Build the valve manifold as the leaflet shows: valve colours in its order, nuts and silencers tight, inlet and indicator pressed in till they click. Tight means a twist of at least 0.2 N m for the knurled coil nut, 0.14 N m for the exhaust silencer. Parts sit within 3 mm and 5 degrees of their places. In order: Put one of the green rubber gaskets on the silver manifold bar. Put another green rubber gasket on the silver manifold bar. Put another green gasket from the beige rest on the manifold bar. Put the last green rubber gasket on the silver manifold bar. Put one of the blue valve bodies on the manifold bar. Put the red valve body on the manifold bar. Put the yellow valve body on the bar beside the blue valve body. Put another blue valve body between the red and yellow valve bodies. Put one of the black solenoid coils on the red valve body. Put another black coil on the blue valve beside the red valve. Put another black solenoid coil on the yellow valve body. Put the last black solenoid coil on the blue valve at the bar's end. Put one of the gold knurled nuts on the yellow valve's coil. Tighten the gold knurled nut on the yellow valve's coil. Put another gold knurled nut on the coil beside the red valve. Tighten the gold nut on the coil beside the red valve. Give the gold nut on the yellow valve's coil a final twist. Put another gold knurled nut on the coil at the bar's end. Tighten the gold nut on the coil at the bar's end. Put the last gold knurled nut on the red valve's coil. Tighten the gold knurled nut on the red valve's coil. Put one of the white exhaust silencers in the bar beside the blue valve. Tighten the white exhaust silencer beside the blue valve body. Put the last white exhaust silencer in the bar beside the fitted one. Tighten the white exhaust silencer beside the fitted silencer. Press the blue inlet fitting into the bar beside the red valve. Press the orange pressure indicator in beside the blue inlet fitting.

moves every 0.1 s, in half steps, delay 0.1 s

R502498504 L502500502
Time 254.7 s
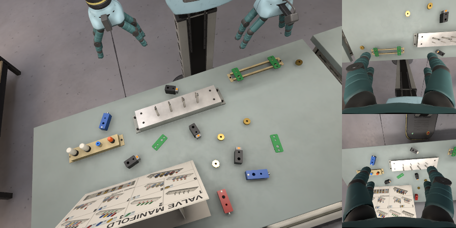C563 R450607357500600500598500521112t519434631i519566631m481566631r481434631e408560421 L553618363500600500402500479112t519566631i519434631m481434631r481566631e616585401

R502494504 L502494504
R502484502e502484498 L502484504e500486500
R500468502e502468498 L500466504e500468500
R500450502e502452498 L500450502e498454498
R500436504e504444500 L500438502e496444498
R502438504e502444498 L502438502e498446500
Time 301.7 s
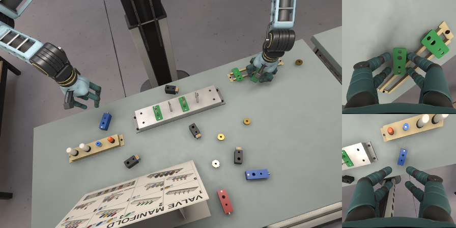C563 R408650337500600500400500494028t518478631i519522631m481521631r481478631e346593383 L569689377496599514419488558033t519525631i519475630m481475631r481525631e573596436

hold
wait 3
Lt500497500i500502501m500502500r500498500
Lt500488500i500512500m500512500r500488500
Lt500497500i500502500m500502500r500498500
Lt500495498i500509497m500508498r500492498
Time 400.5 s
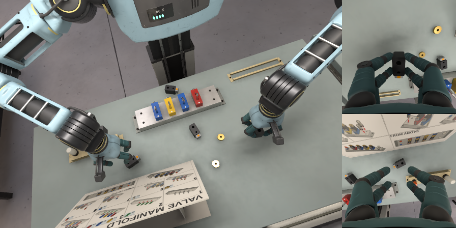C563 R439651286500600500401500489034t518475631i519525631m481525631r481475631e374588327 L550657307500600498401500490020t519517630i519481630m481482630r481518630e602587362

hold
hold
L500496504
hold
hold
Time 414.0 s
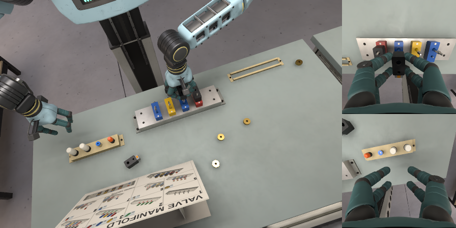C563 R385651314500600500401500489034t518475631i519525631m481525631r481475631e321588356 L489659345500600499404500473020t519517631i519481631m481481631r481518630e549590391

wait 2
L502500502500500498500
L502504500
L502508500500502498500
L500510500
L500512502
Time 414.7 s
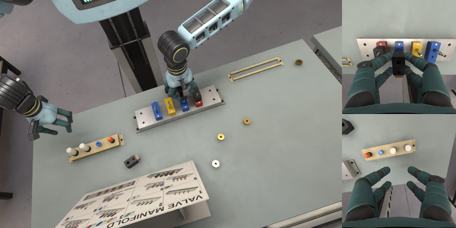C563 R385651314500600500401500489034t518475631i519525631m481525631r481475631e321588356 L489659345501600500404501473020t519517631i519481631m481481631r481518630e548590391

L500512504
L500514504
L500514504
L500514502
L502512502
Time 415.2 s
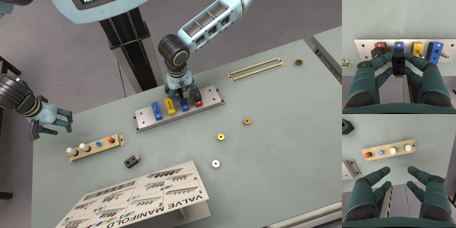C563 R385651314500600500401500489034t518475631i519525631m481525631r481475631e321588356 L489662345501600500404501474020t519517631i519481631m481481631r481518630e548591391

L502512502
L500512502
L502514502
L502514504
L502514504
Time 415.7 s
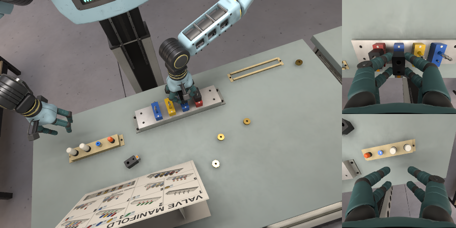C563 R385651314500600500401500489034t518475631i519525631m481525631r481475631e321588356 L489665345501600500404501474020t519517631i519481631m481482631r481518630e547592391

L500514504
L502514502
L502512502
L502512502
L502512504
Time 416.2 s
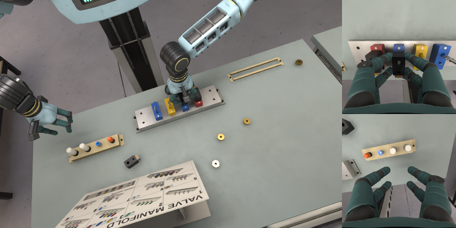C563 R385651314500600500401500489034t518475631i519525631m481525631r481475631e321588356 L489669345501600500404501474020t519517631i519481631m481482631r481518630e547594391

L502512504
L502508504
hold
hold
Lt500492498i500512496m500512496r500489497
L502498502t500499500i500499500m500499500r500499500
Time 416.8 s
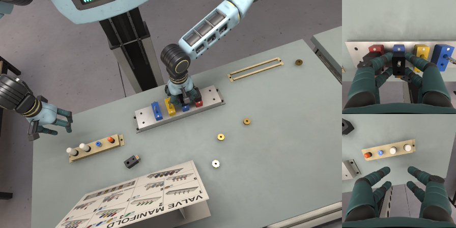C563 R385651314500600500401500489034t518475631i519525631m481525631r481475631e321588356 L489671345501600500404501474020t519517631i519481631m481482631r481518630e547594391

L500486502t500502500i500498500m500498500r500502500
L500472504500502500500t500504500i500496500m500496500r500504500
R502498502 L495450514500516500500t500506499i500495500m500495500r500505500e508474500
L487438527500536500500t500506499m500495500r500505500e510466500
L474438545500566500500t500503499i500499500m500498500r500502500
L465446560500592500500
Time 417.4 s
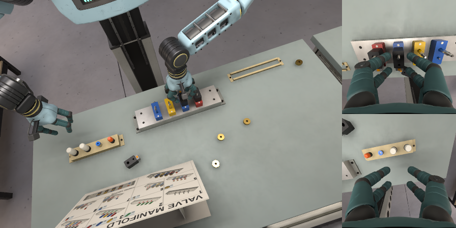C563 R385651314500600500401500488034t518475631i519525631m481525631r481475631e321588356 L488664346501600499402501481033t519524631i519475631m481476631r481524631e548591391

L457458568502612500500
L457472570502620500500
L463502562502622500500
L470532551502622500500
L478562539502622500500
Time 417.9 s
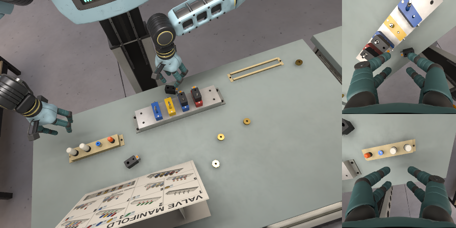C563 R385651314500600500401500489034t518475631i519525631m481525631r481475631e321588356 L480656359500600499417501555033t519525631i519476631m481475631r481525631e549587391

L481578531502620500500e481516479
L485586529502618500500
L487586527502614500500
L489572523500596500500
L493552516500572500500
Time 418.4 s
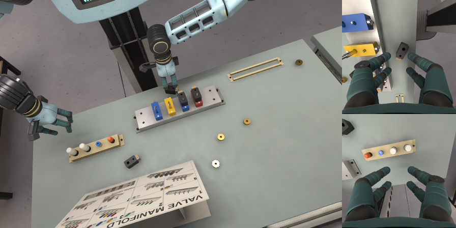C563 R385651314500600500401500489034t518475631i519525631m481525631r481475631e321588356 L476672366500600500490500599033t519525631i519476631m481475631r481525631e545591386

L497528512500540500500
L498512508500518500500
hold
hold
hold
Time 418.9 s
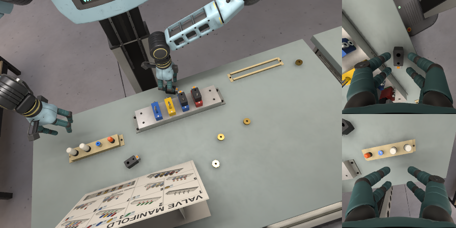C563 R385651314500600500401500489034t518475631i519525631m481525631r481475631e321588356 L475679368501600500523500597033t519525631i519476631m481475631r481525631e543593384

L498506500t500505500i500494500m500495500r500506500
L496512500498502502500
L496520500
L498526502i500498500r500502500
L500530502500500500500
L502530502
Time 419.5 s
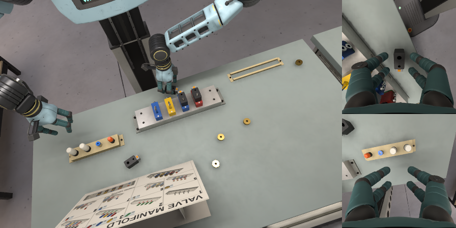C563 R385651314500600500401500489034t518475631i519525631m481525631r481475631e321588356 L474681368500600500524500597043t519530631i519470631m481471631r481530631e542594384

L500524502
L502516502
hold
hold
hold
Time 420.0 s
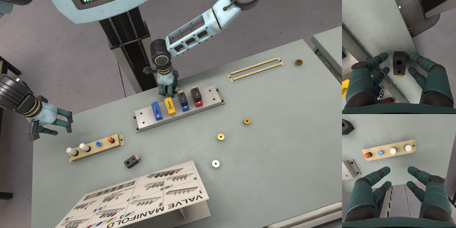C563 R385651314500600500401500489034t518475631i519525631m481525631r481475631e321588356 L474687368500600500523500597043t519530631i519470631m481471631r481530631e541597384

L500500502t500495500i500506500m500506500r500494500
Lt500489500i500512500m500512500r500488500
Lt500489500i500512500r500488500
Lt500495500i500505500m500505500r500495500
Lt500497499i500507498m500506498r500493498
Lt500492497i500515494m500514495r500485494
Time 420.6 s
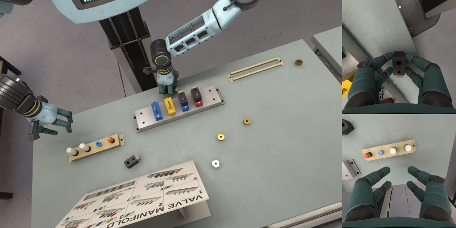C563 R385651314500600500401500489034t518475631i519525631m481525631r481475631e321588356 L474687368500600500523500597024t519520631i519480631m481480631r481520631e541597384

Lt500486495i500522490m500522491r500478490
Lt500487495i500521491r500479491
hold
L500490502500498500500
L500480502500494500500
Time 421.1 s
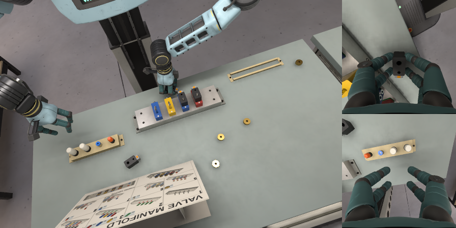C563 R385651314500600500401500489034t518475631i519525631m481525631r481475631e321588356 L474687368500600500523500597020t519518630i519482630m481482630r481518630e541597384

L502456496500474500500
L502436492500450500500
L501416484500420500500
L501408480500398500500
L501404478500384500500
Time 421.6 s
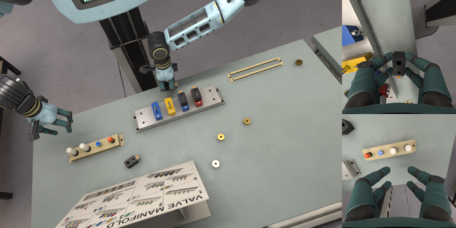C563 R385651314500600500401500489034t518475631i519525631m481525631r481475631e321588356 L475675366500600500491500600020t519518630i519482630m481482630r481518630e543594385

L503404476500378500500
L503412472500378500500e508478500
L502424464500378500500
L504448448500378500500
L505474432500380500500
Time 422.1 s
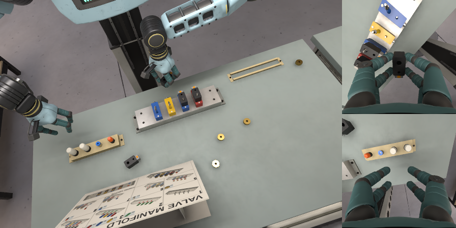C563 R385651314500600500401500489034t518475631i519525631m481525631r481475631e321588356 L475657359500600500417500556020t519518630i519482630m481482630r481518630e546590387

L506498420500384500500
L504512418500392500500
L505518434498414500500
L504518456498440500500
L503512480
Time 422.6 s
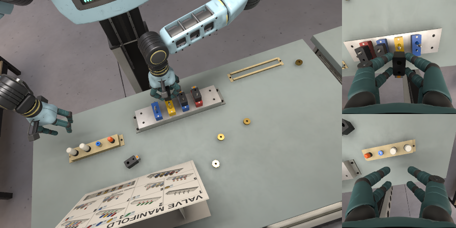C563 R385651314500600500401500488034t518475631i519525631m481525631r481475631e321588356 L476657343500600501402500481020t519518630i519482630m481482630r481518630e541592382

L502504494498488500500
hold
L500498502
hold
L500500502
L500502500
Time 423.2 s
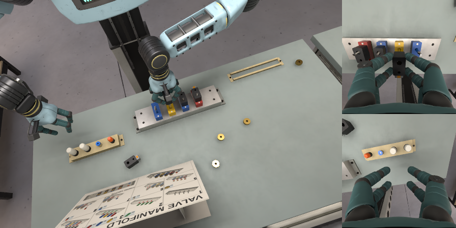C563 R385651314500600500401500489034t518475631i519525631m481525631r481475631e321588356 L476658341500600500404500472020t519518630i519482630m481482630r481518630e540593382

L502506500498500500500
L502510500
L502512502
L500514502
L500512502
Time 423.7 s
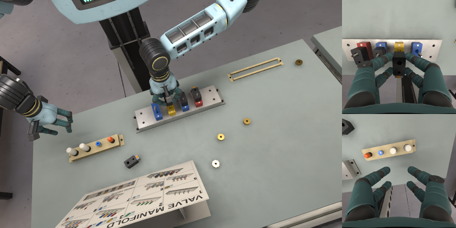C563 R385651314500600500401500489034t518475631i519525631m481525631r481475631e321588356 L476660340500600499404500472020t519518630i519482630m481482630r481518630e540594382

L500512502
L500512502
L500514504
L502514504
L502514502
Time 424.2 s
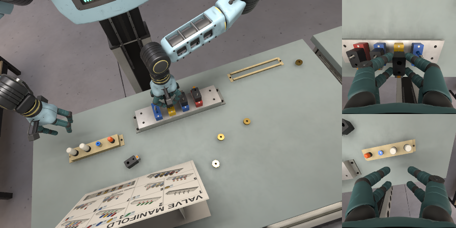C563 R385651314500600500401500489034t518475631i519525631m481525631r481475631e321588356 L476663340500600499404500472020t519518630i519482630m481482630r481518630e539595382

L502512502
L502516500
L500514500
L500514500
L502512502
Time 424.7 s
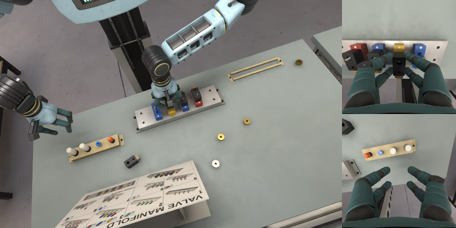C563 R385651314500600500401500489034t518475631i519525631m481525631r481475631e321588356 L476667341500600499404500472020t519518630i519482630m481482630r481518630e539597382

L502512500
L502512500
L500514500
L500514500
L500512500
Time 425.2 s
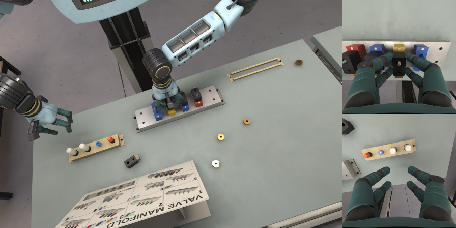C563 R385651314500600500401500489034t518475631i519525631m481525631r481475631e321588356 L476670341500600499404500472020t519518630i519482630m481482630r481518630e539598382

L502508502
hold
hold
Rt500495500i500505500m500505500r500495500 Lt500491497i500515494m500516493r500484494
R504498502500502500500 L502498500t500497499i500505498m500505498r500495498
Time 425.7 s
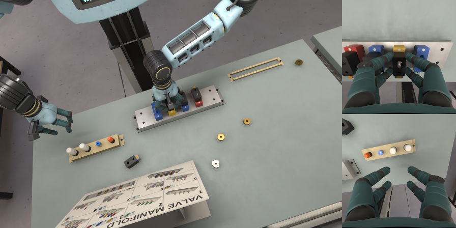C563 R385651314500600500401500489034t518475631i519525631m481525631r481475631e321588356 L476671341500600499404500472020t519518630i519482630m481482630r481518630e538599382

R520506495500510500500 L502488500t500501500i500499500m500499500r500501500
R539520484500524500500 L504474502500498500500t500503500i500497500m500497500r500503500
R571538467500542500500 L516450503500494502500
R598552454500560500500 L534432508500486502500i500498500m500498500
R618560447498570500500 L567426511500476500500i500498500m500498500r500501500
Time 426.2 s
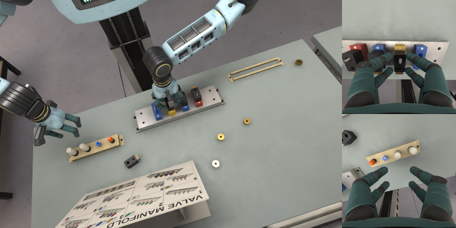C563 R392655310500600500400500504044t518470631i519530631m481530631r481470631e325594352 L477666340500600499404499470026t519522630i519479630m481479630r481522631e539597382

R628564444498576500500 L597430518500464500500t500501500i500497500m500498500r500502500
R630566444498578500500 L621444521502458500500t500502501m500498501
R628566444498578500500 L633458524502454500500m500498501e560456591
R626564444496578500500 L641474524502452500500t500502501r500501501
R620562447496574500500 L643482524502450500500
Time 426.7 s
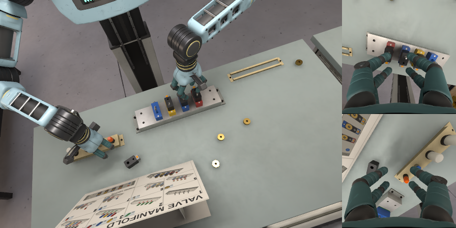C563 R418669298500600502418499557044t518470631i519530631m481530631r481470631e351610339 L499653344499600499416499446031t519524631i519476631m481476631r481523631e551589396

R600552456496562500500 L641488524502452498500
R575538467496546498500 L633490522502454498500
R541520482494526498500 L609492519502462498500
R516508493496512498500 L577494515502472498500
L542496510
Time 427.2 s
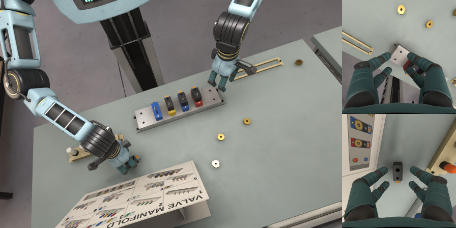C563 R436678290500600501444499583044t518470631i519530631m481530631r481470631e375615336 L527651348499600500438499421032t519524631i519476631m481476631r481524631e558583416

L516496505500494498500
L502498502
hold
hold
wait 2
R498498500 L496498500
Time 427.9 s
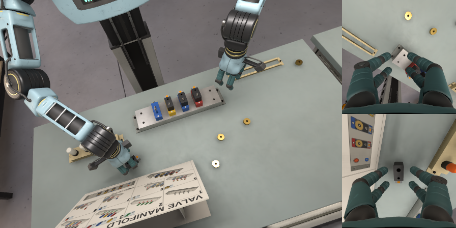C563 R436678289500600500444500583044t518470631i519530631m481530631r481470631e375615336 L531651348500600500442500419032t519524631i519476631m481476631r481524631e559582419

R498498498 L494498500
hold
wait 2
R496500502
hold
R498508502
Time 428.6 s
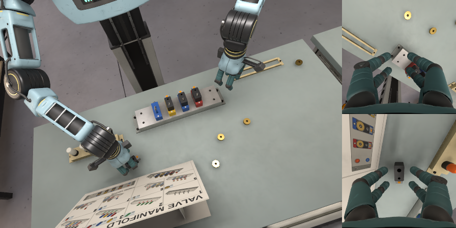C563 R436678289500600500444500583044t518470631i519530631m481530631r481470631e375615336 L531651348500600500441500419032t519524631i519476631m481476631r481524631e559582418

R500520504498502500500
R502534506
R500540506
R498538504
R498526502
